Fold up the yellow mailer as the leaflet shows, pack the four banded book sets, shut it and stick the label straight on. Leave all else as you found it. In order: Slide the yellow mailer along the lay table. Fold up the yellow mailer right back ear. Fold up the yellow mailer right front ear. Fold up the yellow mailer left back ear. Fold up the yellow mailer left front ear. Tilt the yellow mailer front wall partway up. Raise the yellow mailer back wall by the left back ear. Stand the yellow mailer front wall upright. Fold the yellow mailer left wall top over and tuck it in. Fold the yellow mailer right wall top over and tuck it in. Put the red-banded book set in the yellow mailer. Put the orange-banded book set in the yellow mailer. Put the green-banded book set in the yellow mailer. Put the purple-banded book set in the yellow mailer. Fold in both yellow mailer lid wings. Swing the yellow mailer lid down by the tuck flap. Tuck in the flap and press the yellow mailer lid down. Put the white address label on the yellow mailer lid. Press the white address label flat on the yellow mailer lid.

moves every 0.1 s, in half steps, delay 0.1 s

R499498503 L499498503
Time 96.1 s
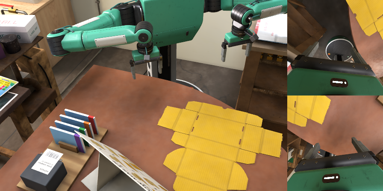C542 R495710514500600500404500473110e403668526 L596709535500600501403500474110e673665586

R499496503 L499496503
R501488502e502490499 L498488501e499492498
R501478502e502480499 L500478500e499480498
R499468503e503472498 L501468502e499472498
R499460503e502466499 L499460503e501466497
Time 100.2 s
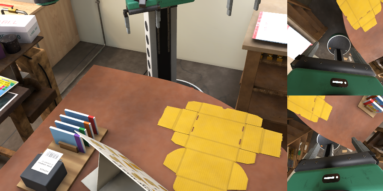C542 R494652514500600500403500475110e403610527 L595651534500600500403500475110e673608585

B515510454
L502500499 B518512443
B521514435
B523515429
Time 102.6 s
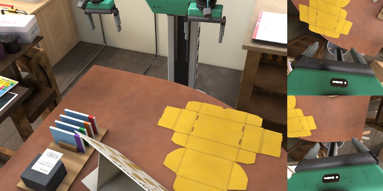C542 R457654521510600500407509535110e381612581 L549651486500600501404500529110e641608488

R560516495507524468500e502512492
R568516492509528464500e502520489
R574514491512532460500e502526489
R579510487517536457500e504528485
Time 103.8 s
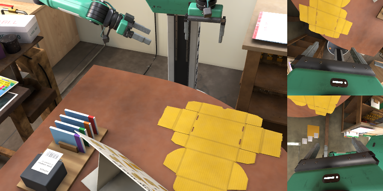C542 R502657505589544488505515599110e383629574 L549651486500600501404500529110e641607488

R515498419565568439500
R497512415568570436500
R480526412569570438500
R466540412571570437500
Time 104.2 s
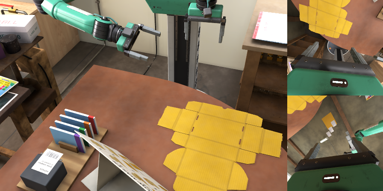C542 R503658487589516457546457578110e385640572 L549651486500600501404500529110e641608488

R453552418571570434500
R445564427570572432500e516558499
R435570433569574431500e521554495
R427574436568576429500e525554490
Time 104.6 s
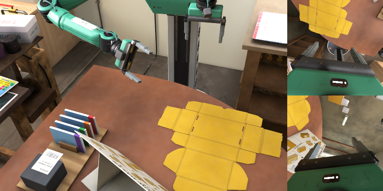C542 R493670469562510422536408517110e388651572 L549651486500600501404500529110e641608488

R421580442567578425500e528558491
R419588456566580423500
R423596476566580423500
R433606498564580427500
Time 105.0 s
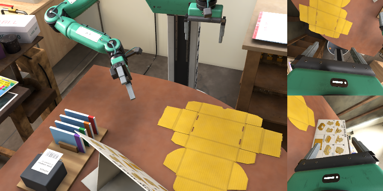C542 R476688458522530407475410465110e393663571 L549651486500600501404500529110e641608488

R443610520563578432500
R458612541561576441500
R472606558560572449500
R486596571557566456500
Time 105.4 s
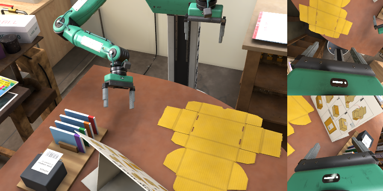C542 R465712464496566425418455465110e400675571 L549651486500600501404500529110e641608488

R496584578554560463500
R504572580552554469500
R511558580548548474500
R513546576544542479500e528536505
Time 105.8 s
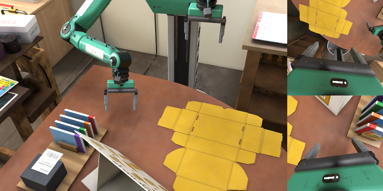C542 R465730480492591460401489494110e406684572 L549651486500600501404500529110e641608488

R514534570540534484500e526532506
R513524561535528488500
R511516551529522490500
R511512541523518491500
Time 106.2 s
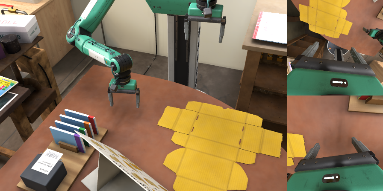C542 R467737494497599489402499518110e411690574 L549651486500600501404500529110e641608488

R509508530517512496500
R506504520511506498500
hold
hold
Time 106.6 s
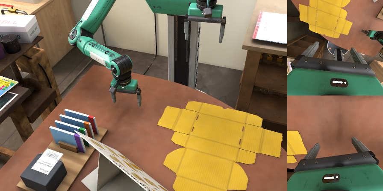C542 R469739500500600500403500525110e413692574 L549651486500600501404500529110e641608488

hold
R499498503
R499498503500500500460 L504506499498504501490
R499498503500500500460 L514528493498518504500
R500498500500500500460 L529554485497534507500
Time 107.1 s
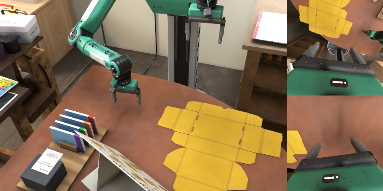C542 R469739500500600500403500525094e413692574 L549652486499600500405499532100e642608488

R500498500500500500460 L543580475495548511500
R501498502500500500460 L549594469494556512500
R501498502498500501460 L552600469494560512500e564554543
R499500503498500501476 L551600468495562513500e563542549
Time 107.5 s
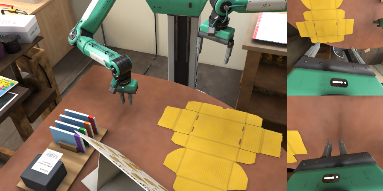C542 R469739500500600500403500525004e413692574 L560673479490599499427494568100e656622497

R499500503 L551598468493560515500
L551598468492560513500
L551598468492562513500
L549598469492562513500
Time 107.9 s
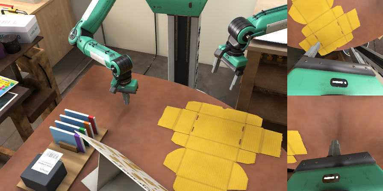C542 R469739500500600500403500525000e413692574 L569692472481598501460491591100e665628505

L549598469492560513500
L549600469492560513500
L547600470494562512500e501526504
L533600477494560512500e485528489
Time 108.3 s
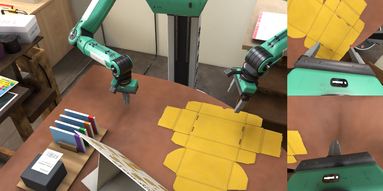C542 R469739500500600500403500525000e413692574 L580714465472596507505494600100e670635511

L497600495492552510500
L466592511494540509500
L456568518496522505500
L463542516
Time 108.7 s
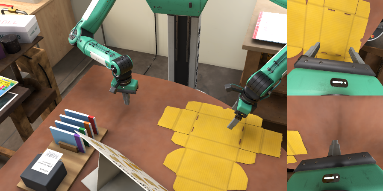C542 R469739500500600500403500525000e413692574 L579735464468594514539499592100e665643507

L481516511
L493502505
hold
hold
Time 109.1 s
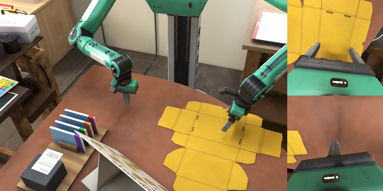C542 R469739500500600500403500525000e413692574 L575739466468594514540500592100e662646505

hold
hold
R498498504 L498496504
R498496504 L498494504
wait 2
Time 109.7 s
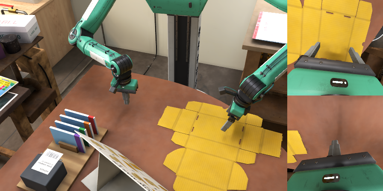C542 R469739500500600500403500525000e413692575 L575739466468594514540500592100e662646505

hold
L498522501
L497546499
L499556498e475524485
L499552498499500498500
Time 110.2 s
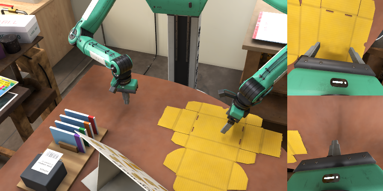C542 R469739500500600500403500525000e413692575 L575744466468594514539500592100e660648504

L498540501
L498528504
L501516502
L499512503
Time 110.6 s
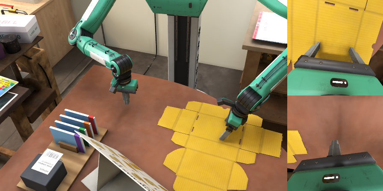C542 R469739500500600500403500525000e413692574 L574753465469594514539500592100e657652503

L496514508
L490514514
R500500500 L478512528500498500500
L465514541500496500500
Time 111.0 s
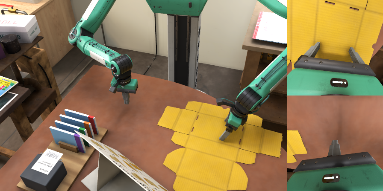C542 R469739500500600500403500525000e413692574 L574753466469594513539500592100e657652503

L456514552501496502500
L450514561501496502500
L443514569501494502500e482514491
L437514570501494502500
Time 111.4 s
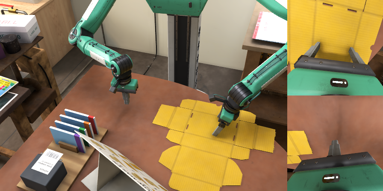C542 R469739500500600500403500525000e413692574 L567753474469594513537500593100e655654502

L431514569499494503500
L430514575501494502500
L428516572501494502500
L427516570499492503500
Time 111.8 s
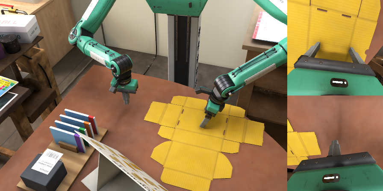C542 R469739500500600500403500525000e413692574 L552753488469594511532500595100e649658499

L430514568
L434516563499494503500
L439516556501494502500e453538491
L442516550500494500500e453536491
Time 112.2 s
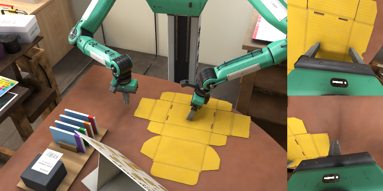C542 R469739500500600500403500525000e413692574 L540753499468594510528500596100e642663497

L449516545501494502500e456534496
L455516536499496503500
L466516528
L474516518499498503500
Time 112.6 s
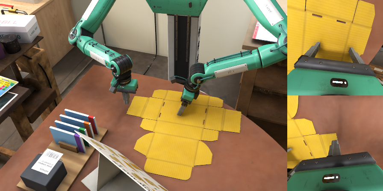C542 R469739500500600500403500525000e413692574 L530753506468594509525499597100e635668496

hold
hold
hold
L495496506
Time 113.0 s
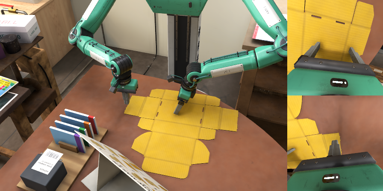C542 R469739500500600500403500525000e413692575 L528753508467594509524500597100e632670495

R500500500 L498480504
R508504490 L510476486
R517512479500502500500 L527480469500502500500
R525520466 L534492462500504500500
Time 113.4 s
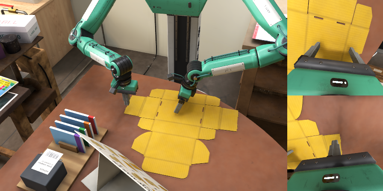C542 R470740498500600500403500526000e414693574 L529750506467594509524500597100e634668495

R528526459500502500500 L535500459500504500500
R529530458 L535506459500504500500
R528534459500502500500 L530510462500504500500
R521544471 L520518479
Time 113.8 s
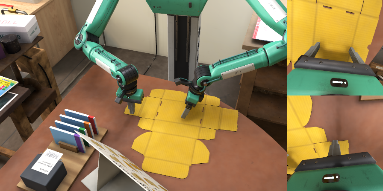C542 R476746489500600500404500527000e421694567 L536750497468594510528499596100e639663496

R511550485 L507522493
R504542495 L499522503
R502528499 L498522504
R498516501
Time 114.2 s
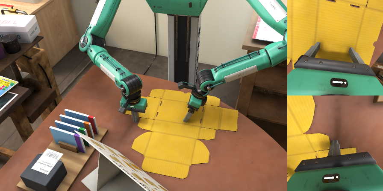C542 R478755486500600501404500527000e427697564 L538753495467594510528500596100e640663496

hold
hold
R496508505 L498526504
R497504507 L498528504
R509502503500502500500
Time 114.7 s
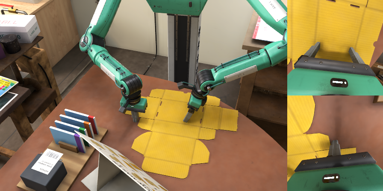C542 R478755486500600500404500527000e427697564 L538753495467594510528500596100e640664496

R523502499
R525500497
R513498498
R509494499 L498528504
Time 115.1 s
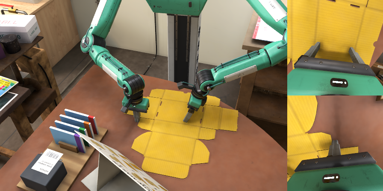C542 R480754486499600500404499528000e429697563 L538753495468594510528500596100e640664496

R509490499499498496500
R512482499499498491500
R513474498497500485500
R516470499495500475500
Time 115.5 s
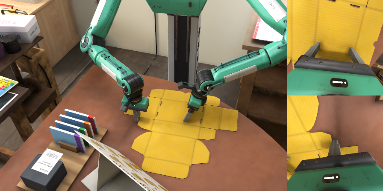C542 R481752486502600500404502528000e428697563 L538753495468594510528500596100e640664496

R519468496491500465500
R525468495488500462500
R532466493489500464500
R538470491493498476500
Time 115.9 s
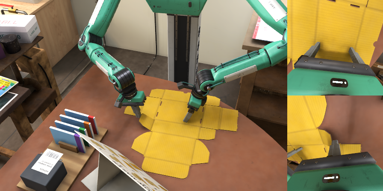C542 R483746485524597493407525527000e425698569 L538753495468594510528500596100e640664496

R544476489499498491500
R550486488503500508500
R554498487506500520500
R550502485508500529500
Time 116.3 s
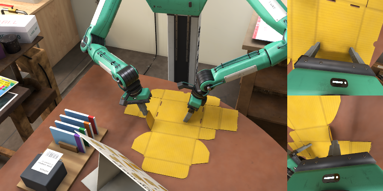C542 R492741483526596493408527527000e428699567 L538753495468594510528500596100e640664496

R547510487508500533500
R543520488507500532500
R538528488507500524500
R530536491505500514500
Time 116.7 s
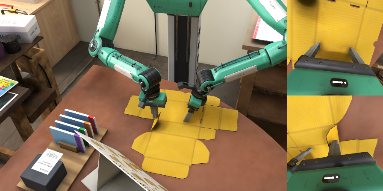C542 R502744480504600499404504528000e440697554 L538753495467594510528500596100e640664496

R523538494e527500486
R514534495
R506526498
R503514501
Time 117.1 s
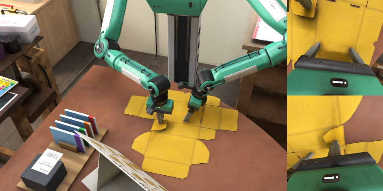C542 R507752478500600500404500528000e447697550 L538753495467594510528500596100e640664496

R500502500
R497486502
R489464505
R458450517
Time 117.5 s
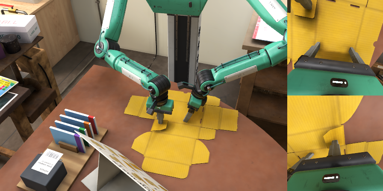C542 R506749479500600500404500528000e446696550 L538753495467594510528500596100e640664496

R431450533
R423472558
R434496580
R458510597e436514573
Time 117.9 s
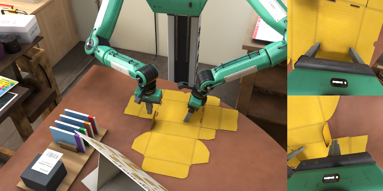C542 R493742488500600500404500528000e435696557 L538753495467594510528500596100e640664496

R481514606
R493518609
R494518608
R498520606
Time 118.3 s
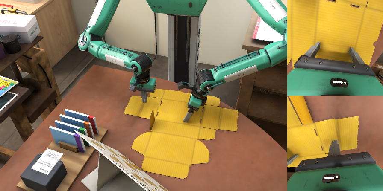C542 R489745511500600500404500528000e424700573 L538753495467594510528500596100e640664496

R501522604
R506524583
R510522556
R508516529e496500515
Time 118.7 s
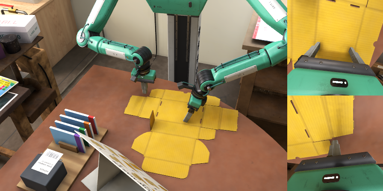C542 R490750530500600500404500528000e419703589 L538753495468594510528500596100e640664496

hold
R499500498
hold
hold
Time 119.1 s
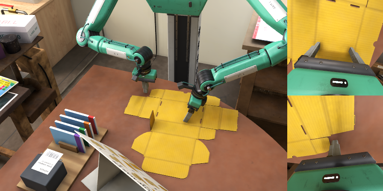C542 R491751532500600500404500528000e418702590 L538753495468594510528500596100e640664496

hold
R499500498
R501502497
hold
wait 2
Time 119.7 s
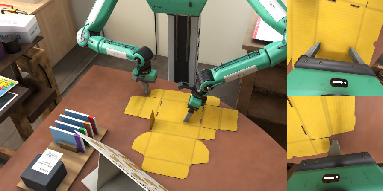C542 R491752532500600500404500528000e418703590 L538753495468594510528500596100e640664496

R501506502
R502512503
R502516503
R503516501
R514510495
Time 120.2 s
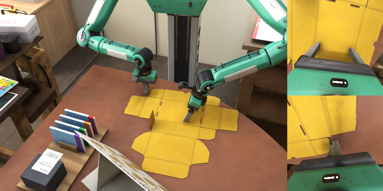C542 R491754532500600500404500528000e419703591 L538753495468594510528500596100e640664496

R526502492
R524500493
hold
R511496495
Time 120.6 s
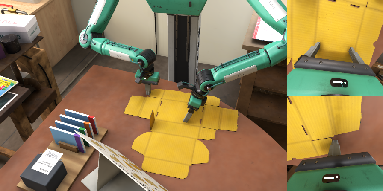C542 R494755532499600500404499528000e422705589 L538753495468594510528500596100e640664496

R511490495499500496500
R511482495498500489500
R514476495494500485500
R517472493492500474500
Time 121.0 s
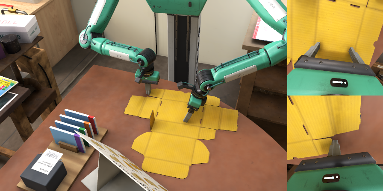C542 R494753532501600501404500528000e421704589 L538753495468594510528500596100e640664496

R520468494491500465500
R524466493488500462500
R528468491488500465500
R535470488493500476500
